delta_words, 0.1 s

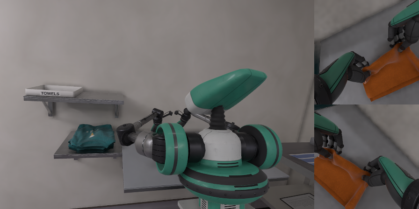R 192 479 1244, 0 91 -41, -52 35 78, 1, tips 18 41 124, 24 58 126, 3 56 125, -12 49 120, -28 53 109. L 72 480 1178, 32 92 -23, 30 -33 -89, 2, tips 17 -42 123, 23 -60 125, 3 -58 125, -12 -53 120, -27 -55 109. Base. Camera 1354, 2 19 98, 100 -9 0

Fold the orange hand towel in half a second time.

R down 1 tipaway 0 close 1t501531483i496480492m501491495r500500500l500500500 L right 0 tipaway 0 close 2t503472486i498517493m501508496r500500500l500500500 B500500500
